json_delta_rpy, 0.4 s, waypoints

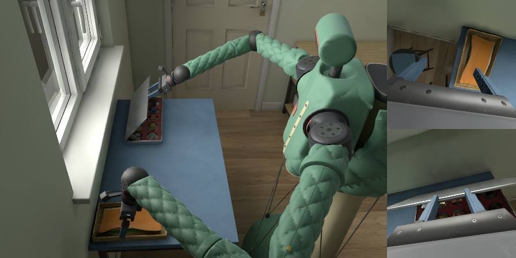R 864 -363 194, 82 17 -55, 20 -98 0, 60. L 748 475 212, 26 5 -97, 20 -98 0, 110. Base. Camera 427 1175 1217, 10 -77 -63, -99 -14 2

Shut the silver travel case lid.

{"right": {"position": {"x": -14.8, "y": -2.2, "z": -15.0}, "rotation": {"roll": 0.2, "pitch": -0.7, "yaw": -0.1}, "grip": 0.51}, "left": {"position": {"x": -0.1, "y": 0.0, "z": 0.2}}, "base": {"forward": 0.0, "left": 0.1, "turn_left": 0.0}}
